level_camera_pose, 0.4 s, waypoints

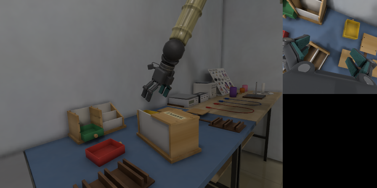R 56 134 717, -34 87 35, 72 0 69, 112. Base. Camera 306, -1 16 99, 100 5 0
R514534429466587535572500569112 B500500500

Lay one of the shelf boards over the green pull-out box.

R544537443467587536573500569112
